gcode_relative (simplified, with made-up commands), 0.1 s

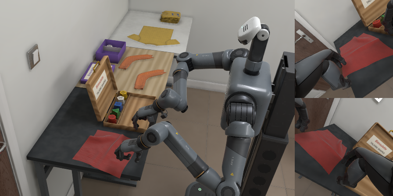R 481 113 82, 4 3 -100, 100 5 4, 42, tips 17 17 123, 26 76 124, 6 76 125, -13 40 67. L 479 324 79, 4 -3 -100, -100 -4 -4, 49, tips 17 -14 124, 27 -80 125, 6 -80 125, -13 -40 67. Base. Camera 181 1256 1102, 20 -79 -58, -96 -28 5

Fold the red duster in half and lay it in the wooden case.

T1 G91 G1 X14.8 Y4.3 Z-1.1 A0.0 B0.0 C-0.8 S62.5
T1 M100 (thumb) 0.0 -2.5 0.0
T1 M100 (index) 0.1 2.9 0.0
T1 M100 (middle) 0.0 2.9 0.0
T2 G91 G1 X23.3 Y1.7 Z-0.9 A0.4 B0.3 C-1.4 S63.7
